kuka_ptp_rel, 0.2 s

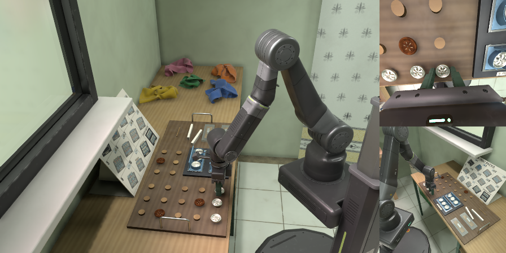R joints -82 42 105 0 33 27, 184 395 32, 0 0 -100, 81 -58 0, 39. Torso joints 434. Base. Camera -664 884 938, 77 -35 -53, -44 -90 -5

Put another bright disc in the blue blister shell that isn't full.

GRIP(31.0)
